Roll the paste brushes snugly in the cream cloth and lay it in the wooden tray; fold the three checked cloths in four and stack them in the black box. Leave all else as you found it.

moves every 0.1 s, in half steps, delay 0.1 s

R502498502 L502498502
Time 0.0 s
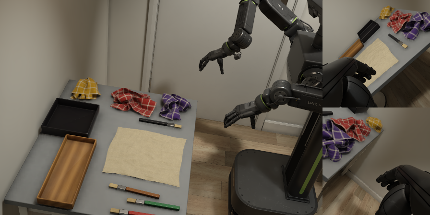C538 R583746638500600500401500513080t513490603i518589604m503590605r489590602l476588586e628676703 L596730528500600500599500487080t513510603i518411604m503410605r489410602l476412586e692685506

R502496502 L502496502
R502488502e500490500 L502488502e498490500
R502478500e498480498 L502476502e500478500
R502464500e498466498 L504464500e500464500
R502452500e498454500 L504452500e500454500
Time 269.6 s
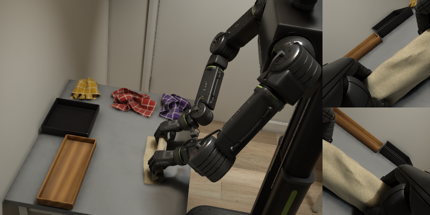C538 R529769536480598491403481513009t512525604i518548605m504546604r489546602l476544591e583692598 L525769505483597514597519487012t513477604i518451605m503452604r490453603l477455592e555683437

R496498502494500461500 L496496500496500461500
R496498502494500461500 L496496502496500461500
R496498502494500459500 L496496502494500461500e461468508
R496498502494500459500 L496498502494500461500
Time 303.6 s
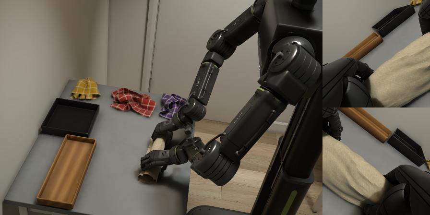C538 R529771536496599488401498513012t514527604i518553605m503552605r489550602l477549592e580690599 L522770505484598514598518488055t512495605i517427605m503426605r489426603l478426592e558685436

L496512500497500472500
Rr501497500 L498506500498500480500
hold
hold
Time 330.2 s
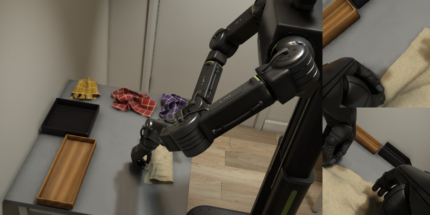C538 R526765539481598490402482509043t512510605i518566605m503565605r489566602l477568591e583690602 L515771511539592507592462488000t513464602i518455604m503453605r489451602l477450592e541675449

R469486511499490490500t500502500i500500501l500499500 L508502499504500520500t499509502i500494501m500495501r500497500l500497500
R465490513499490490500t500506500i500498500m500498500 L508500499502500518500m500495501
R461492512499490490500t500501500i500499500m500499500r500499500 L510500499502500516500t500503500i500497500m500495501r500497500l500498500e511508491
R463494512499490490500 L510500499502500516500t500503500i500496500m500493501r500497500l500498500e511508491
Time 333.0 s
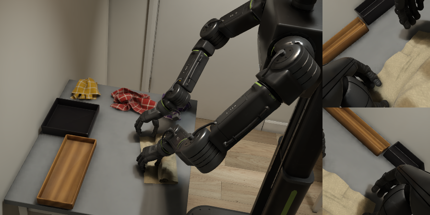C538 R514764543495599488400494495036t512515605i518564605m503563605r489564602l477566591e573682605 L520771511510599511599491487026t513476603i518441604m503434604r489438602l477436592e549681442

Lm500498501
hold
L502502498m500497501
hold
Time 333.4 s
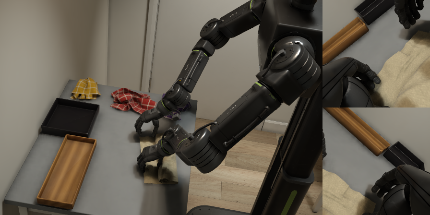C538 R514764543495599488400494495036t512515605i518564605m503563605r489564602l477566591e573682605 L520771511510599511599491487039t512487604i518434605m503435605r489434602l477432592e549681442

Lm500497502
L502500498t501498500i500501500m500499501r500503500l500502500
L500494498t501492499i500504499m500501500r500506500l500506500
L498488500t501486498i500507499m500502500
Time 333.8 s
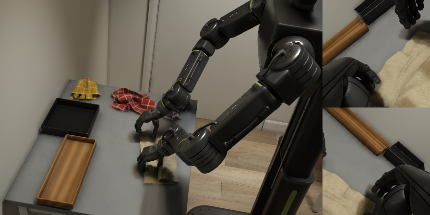C538 R514764543495599488400494495036t512515605i518564605m503563605r489564602l477566591e573682605 L520771510510599511599491487040t512487604i518434605m503435605r489435602l477433592e549681442

L498484500t501480496i500510498m500505499
R502498498 L498482498498498502500t500504501i500499500m500501500r500500499l500499500
R504500496502498498500 L501484492498492504500i500496501r500497500l500497500
R505502494 L501488486495488506500
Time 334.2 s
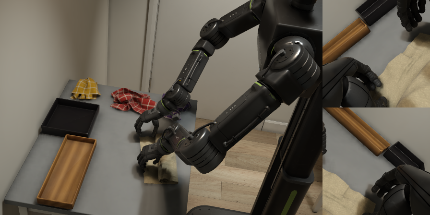C538 R514764543495599488400494495036t512515605i518564605m503563605r489564602l477566591e573682605 L520769510510599511599491488025t513476603i518440604m503438605r489439602l477437592e549680441

L501492486
L503496492498494504500
L502498496
hold
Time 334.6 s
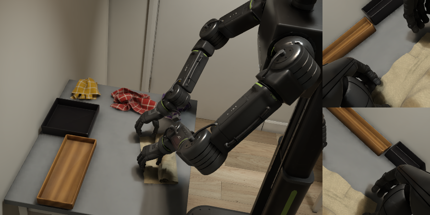C538 R514765542496599489400495494036t512515605i518564605m503563605r489564602l477566591e572682604 L520768508508599509599493493035t513484604i518437605m503437605r489436602l477435592e550681440

hold
R503502494502498500500 L502496484500494502500
R505504488502498498500 L501494470497488506500
R506506484504496498500 L500492458495482508500
R506508482504496498500 L502494458495480510500
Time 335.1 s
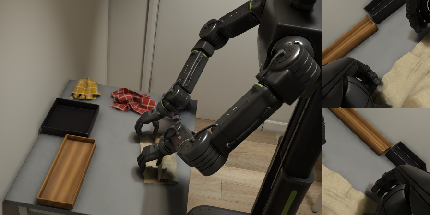C538 R514765542496599489400495494036t512515605i518564605m503563605r489564602l477566591e572683603 L520767507506599509600494495035t513484604i518437605m503437605r489436602l477435592e550681439

R508510485506496499500 L506498458495482510500
R508512485506494499500 L510504463495484510500
R507512487506494499500 L511506469495486508500
R505512488506494499500 L512510477497488508500
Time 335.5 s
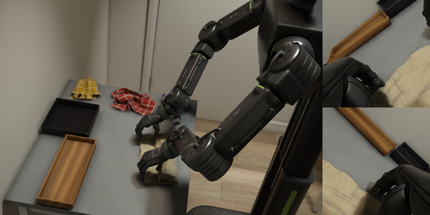C538 R515767539497600492400497491036t512515605i518564605m503563605r489564602l477566591e571684601 L520767500500600507600499506035t513484604i518437605m503437605r489436602l477435592e553681436

R505512492 L510512483497490506500
R503512494 L507512491
R502512498 L507512495
R502510500 L504510498
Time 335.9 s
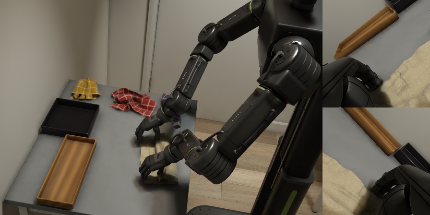C538 R515769538498600494401498489036t512515605i518564605m503563605r489564602l477566591e570684598 L521769497497600505599502511035t513484604i518437605m503437605r489436602l477435592e555683435

R502510502 L502510500e495500508
R502508500 L502510500
R502506500
hold
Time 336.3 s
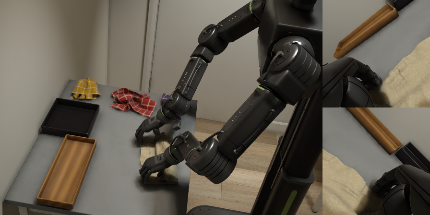C538 R516771538498600495401498489036t512515605i518564605m503563605r489564602l477566591e571685597 L521771496497600505599503512035t513484604i518437605m503437605r489436602l477435592e555683436

hold
L502500500
hold
hold
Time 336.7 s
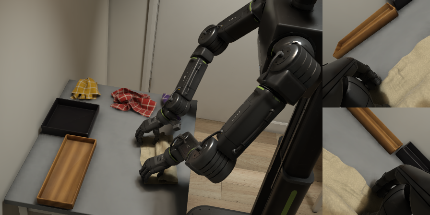C538 R516771538498600495401498489036t512515605i518564605m503563605r489564602l477566591e571685597 L521771496497600505599503512035t513484604i518437605m503437605r489436602l477435592e555683436

R504498500 L510498501
R506498501 L518496502t500501500
R508498501 L518498502
R506500501
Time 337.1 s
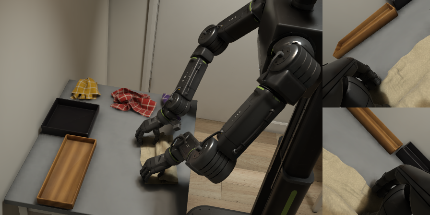C538 R516771538498600495401498489036t512515605i518564605m503563605r489564602l477566591e571685597 L522771497497600505599503512035t513484604i518437605m503437605r489436602l477435592e556684436

hold
Lt499501500
L502500500
hold
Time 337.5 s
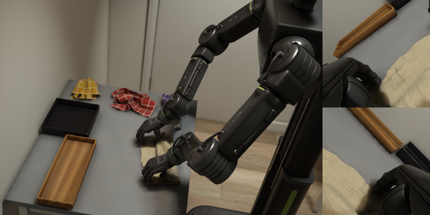C538 R516771538498600495401498489036t513515605i518564605m503563605r489564602l477566591e571686597 L524771497497600505599503512035t513485604i518437605m503437605r489436602l477435592e556684436

L502500500
hold
Lt500501500
R502500500 L502502500
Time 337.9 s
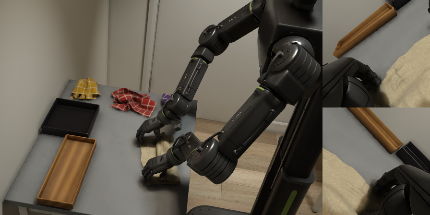C538 R516771538498600495401498489036t513515605i518564605m503563605r489564602l477566591e571686597 L524771497497600505599503512035t512485604i518437605m503437605r489436602l477435592e556684436

R502504500 L502504500
L502506500
R502506500 L502506500
hold
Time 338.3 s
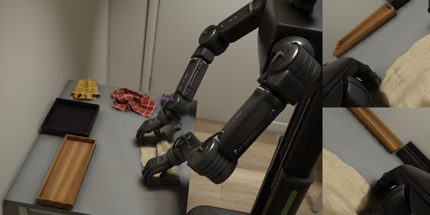C538 R516772538498600495401498489036t512515605i518564605m503563605r489564602l477566591e571686597 L524772497497600505599503512036t512485604i518437605m503437605r489436602l477435592e556684436

hold
Lt501501501
Rt500502500i500498500m500498500r500498500l500497500 Lt501499500i500502500m500502500r500502500l499501500
Rt501508499i500495500r500494500l500493500 Lt501491499i500505499r500506500l500506500
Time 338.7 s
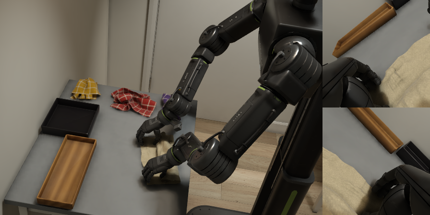C538 R516772538499600495401498489035t512515604i518563605m503563605r489564602l477566591e571686597 L524772497497600505599502512035t512485604i518437605m503437605r489436602l477435592e556684436

R502504500t501517497i500491499m500496499r500494500 L502504500t502482496i500509498m500504499
Rt502522495i500489498m500494499r500495500l500495500 Lt502477494i499511498m500505499r500504500l500505500
Rt501517495i500491497m500494499r500496500l500496500 Lt502481494i499510498m500506499r500503500l500504500
Rt501507498i500495499m500495500r500495500l500495500 Lt501491498m500505500r500504500l500504500
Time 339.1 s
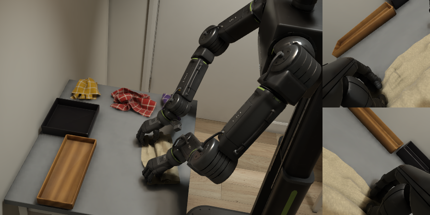C538 R516772538498600495401498489010t514533601i518553604m503558604r489557602l477559591e571686597 L524772497497600505599502512008t514465600i517447603m503442604r489442602l477441592e556684437

Rt500498501i500499500r500495500l500496500 L504502498t500502501i500501500r500505500l500505500
R504502500t499494503i500502501m500499501r500496500l500496500 Lt499507503i500499501r500505500l500504500
Rt499493503i500502501r500497500 Lt499508504i501498502m500501501r500504500l500504500
Rt499494502i500502501r500498500l500498500 L502504500t499507503i501498501m500500501
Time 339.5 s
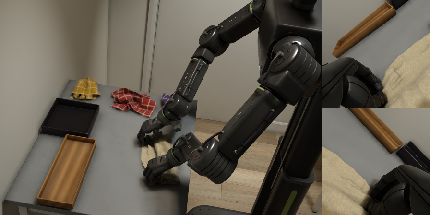C538 R516772538498600495401497489007t514532602i518551604m503554604r489552602l477553591e571686597 L524772497497600505599503512005t514465601i517450603m504446604r489448602l477446592e556685437

R502504500r500498500l500498500 Lt499505502r500502500
Rt500496501m500500501 Li500499501m500500501r500502500l500502500
Lt500504501i500499501
R504504500t500496501i500502500m500501501r500501500l500502500 Lt500505502i500498501m500499502r500499500l499499500
Rt499494502i500503501m500502502r500505500l500505500 Lt500507501i500496500m500497501r500495500l499495500
Rt499493502i500504501m500503502r500507500l500507500 Lt500508501i500495500r500492500l500492500
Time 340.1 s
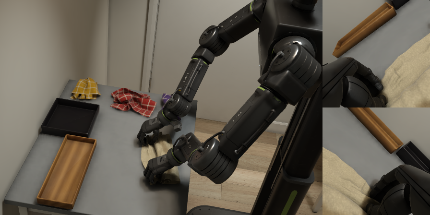C538 R516772538498600495401497489011t513529603i518553604m503554604r489550602l476551591e571686597 L524772497496600505599503512009t513470603i518449605m504447604r489451602l477449592e557685437

Rm500503501r500506500 Lt499508501m500496501
Rt500493501i500502500m500503501 Lt499509502i500496501m500496502
Rt500494501i500499500m500501501r500499500l500499500 L502504500t499505502i500500501m500499502r500501500l500501500
R504504500 Lt500500501m500499501r500505500l500505500
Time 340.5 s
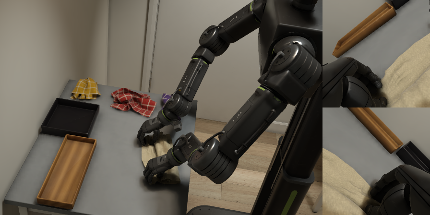C538 R516772538498600495401497489016t513527604i518556605m503555604r489557602l476558591e571686597 L524772497496600505599503512016t513473603i518444605m504446604r489443602l477442592e556685437

Rt500501500r500495500l500495500 Lt501491498i500505499m500501500r500506500
Rt500507499i500497499m500499500 L504504498t501485495i500508497m500503499l500505499
Rt501514496i500494498m500498499r500497500 Lt501485495i500508497m500504499r500503500
Rt502521491i499489496m500495498r500498500l501498500 Lt501486494i499508497m500505499l500502500
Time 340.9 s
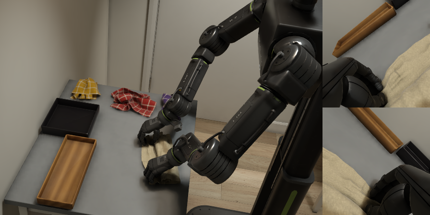C538 R517772538498600495401498489011t513530603i518553605m503554604r489552602l476553592e572686597 L524772497497600505599503512001t514463601i518451603m504448603r489449602l477448592e557685437

Rt503520490i499489496m500494498r500498500 L504502500
Rt502512494m500496499 Lt501492497i500506499m500502500r500502500l500502500
Rt502509496i500493498m500498500r500499500l500499500 L502504500t501495498i500505499
Rt501507498r500499500l500498500 Lt500498500i500504500m500500501r500502500l500502500
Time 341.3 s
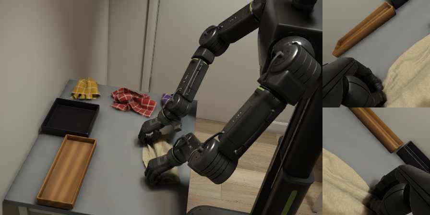C538 R517772538498600495401498489000t513540599i517549603m503550603r489550602l477552592e572686597 L524772497497600505599503512000t514461601i517450604m504451603r489451602l477449592e557685437

R502504500t501504499i500495499m500499501r500498500 Lt500501501i500502500r500502500l500502500
Rt500501501i500496500l500498500 L502504500t500503501i500501500
Rt500497502i500498500m500500501r500498500 Lt500504501m500499501l500502500
R502504500t500496502l500498500 Lt500504502i500499501r500501500
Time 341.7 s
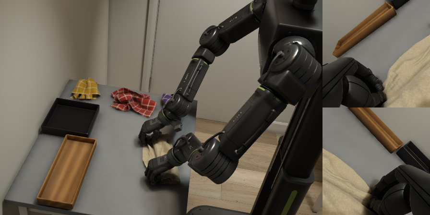C538 R517772538498600495401497489000t513539601i517549604m503549604r489548602l477550592e572686597 L524772497496600505599503512000t513463602i517451604m504452603r489453602l477452592e557685437

Rr500498500 Lt500502501
Lt500496499i500502500m500500501
Rt500503499i500498500m500500501l500499500 Lt501491496i500505498m500502500
Rt501511495i500493498m500498500 L504504500t502483492i500509496m500504499
R504504500t503520489i500488495m500495498 Lt502482491i500510496m500505499
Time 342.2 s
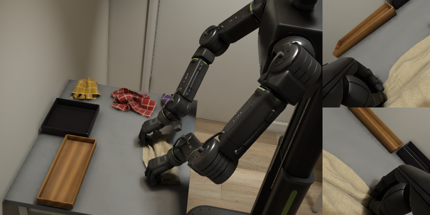C538 R517772538498600495401497489000t513537602i517548604m503548604r489546602l477548592e572686597 L524772497496600505599503512000t513463602i517452604m504453603r489454602l477453592e557685437

Rt503519490 Lm500504499
Lt503481490i499512495r500501500l500501500
R504502498t503518490i499488495m501496499 Lt503481489i498513495m500505498
Rt503518490i498487495r500499500l500499500 Lr500501500
R504504498 L504504498t504481489i499513495
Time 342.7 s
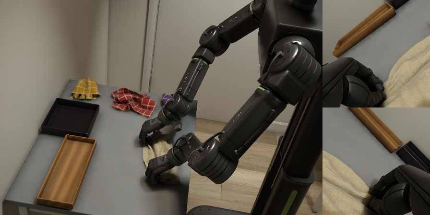C538 R517772538498600494401497489000t513540601i518548604m503546603r489546602l477547592e572686597 L524772497496600505599503512000t512461602i518452604m503454603r489455602l477453592e557685437

hold
Rt503519490i500486495 Lt504480489m501505498l500501500
Lr500501500
Rm500495498r500499500l500499500 L502506500
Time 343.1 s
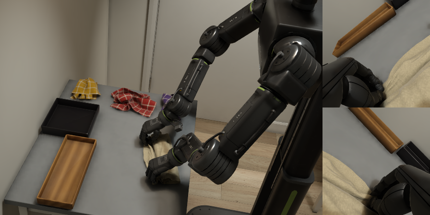C538 R517772538498600494401497489000t512540601i516548604m504546603r489545602l477546592e572686597 L524772497496600505599503512000t512461601i518452604m503454603r489456602l477454592e557685437

hold
Rt503520489i499485494r500499500l500499500
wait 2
Rr500499500l500499500
R502504502m500494498 L502504500
R502500502 L500498500
R500494502 L496492500i499514495
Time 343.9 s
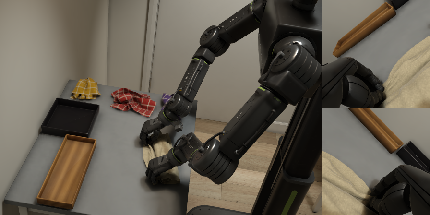C538 R517772538498600494401497489000t513540602i517548605m503546604r489543602l476545592e572686597 L524772497496600505599503512000t512461602i518452604m504454604r490457602l477455592e557685437

R498490502 L492488501
R498486502 L490484501500502500500m500506498
R498484504500504502500t504521488i500484493 L488484503500506500500t504480489l499501500
R498486504500508502500 L484486502500510500500t504480489i499513494r500501500
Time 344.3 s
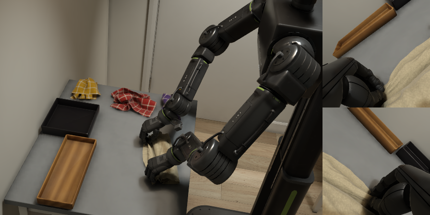C538 R517771538498600495401498489000t513540602i517548605m503545604r489543602l476544592e572686598 L523771497497600505599503511000t512460601i518454605m503454604r489457602l477455592e556684436

R496490504500512502500 L476490504500512502500m501507497l500501500
R494492503500514502500i496485494r500499500l500499500 L467492505500514502500
R493494505500514502500 L463494504500514502500
R493494505500514502500 L461494504500516502500
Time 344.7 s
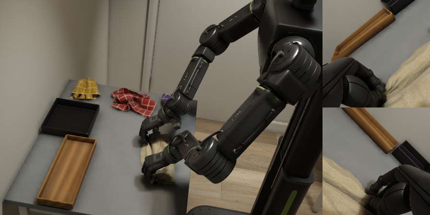C538 R516769539497600494400497494000t514540602i522547605m503545604r489543602l476544592e572686598 L520769497497600505600503506000t512459601i519454604m504454605r489457602l477456592e555682435

R493494505500514502500m501494497 L459494504500516502500
R493494505502516502500 L461494504500514502500e477484508
R495494506502516502500 L463494504500514502500
R495494506500516502500 L467492505500514502500
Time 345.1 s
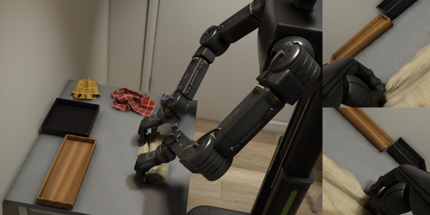C538 R514768539496600495400496502000t514540602i521547605m503545604r489542602l476543592e573686597 L513769498496600505600504497000t512459601i519454604m504454605r489458602l477456592e552680436

R498494504500514502500 L476492504500516502500
R500492502500514502500 L482492502500514502500
R500490500 L490490501500510502500
R500486500500506502500 L496488502
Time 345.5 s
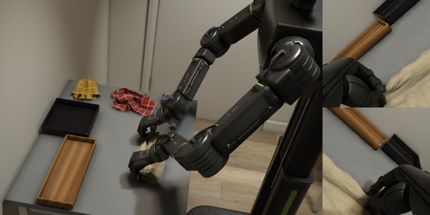C538 R513768540495600495401495510000t514540602i521547605m503545604r489542602l476543592e573687596 L509768499496600505599505489000t512459601i519454604m504454605r489458602l477456592e549678436

R502484500502502504500 L500484500502502504500
R502482500 L502482500
R502480500502500504500e495494508 L502480500502500504500
R502478500500500504500e495492510 L502478500
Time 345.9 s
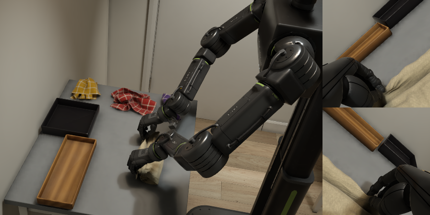C538 R513765540493600496401494513000t514540602i521547605m503545604r489542602l476543592e574687597 L508766499494600506599506487000t512459601i519454604m504454605r489458602l477456592e549677435

R502476500500500504500e495492512 L502474500500500504500
R502474500500500504500e497492512 L502472500500500504500
R502470500502500504500 L502470500500500504500
R502468500502500504500 L502468500502500504500
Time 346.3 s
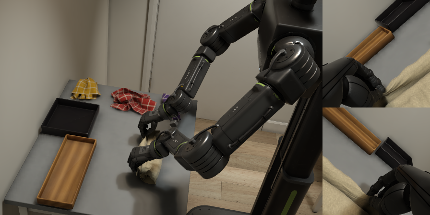C538 R513762540491600496401491512000t514540602i521547605m503545604r489542602l476543592e573686599 L508762499493600506599508487000t512459601i519454604m504454605r489458602l477456592e549676433

R502466500500500504500 L502466500502500504500
R502464500500500504500 L502464500500500504500
R502462502500500504500 L502464500500502504500
R502462502502500504500 L502462500500502504500e493482487
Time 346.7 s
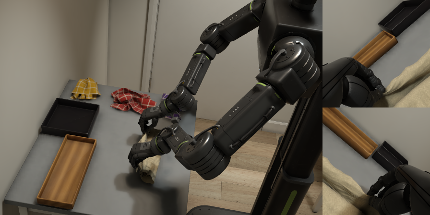C538 R513757540489599496401489512000t514540602i521547605m503545604r489542602l476543592e573685601 L508757499491599507599510487000t512459601i519454604m504454605r489458602l477456592e549674431

R502460500502500504500 L502460500502500504500e493482487
R504462500502500504500 L504462500502500504500e493484489
R504472500 L502472500
R504484500500500502500 L502484502500500502500
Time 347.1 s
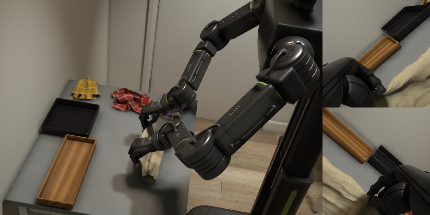C538 R513751540487599497402487512000t514540602i521547605m503545604r489542602l476543592e573684603 L508751499488599507598512487000t512459601i519454604m504454605r489458602l477456592e548672428

hold
L502496500
hold
hold
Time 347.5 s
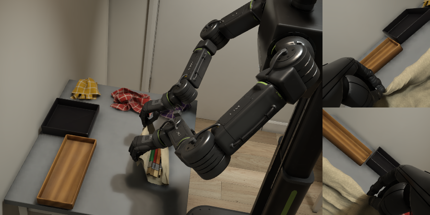C538 R513749540486599497402486512000t514540602i521547605m503545604r489542602l476543592e573683604 L508749499488599507598513487000t512459601i519454604m504454605r489458602l477456592e548671428

hold
hold
hold
R484510502 L486510503
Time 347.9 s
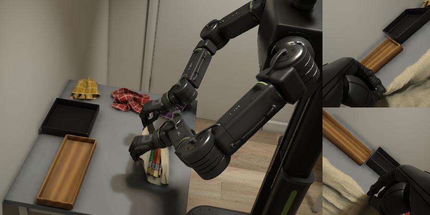C538 R513749540486599497402486512000t514540602i521547605m503545604r489542602l476543592e573683604 L508749499488599507598513487000t512459601i519454604m504454605r489458602l477456592e548671428

R467520505 L469520505
R455528506 L457528506500500502500
R453530507e478498474 L453530505
R455530506e480498474 L457530506
